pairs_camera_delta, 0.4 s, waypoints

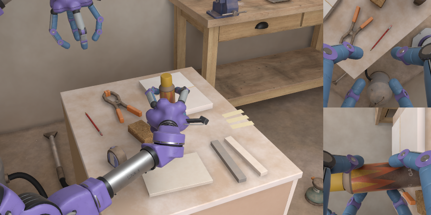R 20 -25 1255, 1 -47 88, -68 65 35, 69, tips 0 -45 178, 44 -3 178, -2 43 178, -45 3 178. L -269 -226 1244, 13 85 52, 40 43 -81, 75, tips 0 47 179, 47 0 179, 0 -47 179, -47 0 179. Camera 1637, -1 -84 -54

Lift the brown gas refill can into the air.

R: position x=-81 y=-36 z=+24 rotation rx=+0.3 ry=-12.3 rz=-10.5 grip=-15 thumb thumb_x=+0 thumb_y=+8 thumb_z=-2 index index_x=-11 index_y=+7 index_z=-4 middle middle_x=+5 middle_y=-11 middle_z=-4 ring ring_x=+13 ring_y=-10 ring_z=-5 | L: position x=+38 y=+12 z=+4 rotation rx=-1.0 ry=+8.1 rz=-4.6 grip=+1 thumb thumb_x=+0 thumb_y=+0 thumb_z=+0 index index_x=+0 index_y=+0 index_z=+0 middle middle_x=+0 middle_y=+0 middle_z=+0 ring ring_x=+0 ring_y=+0 ring_z=+0
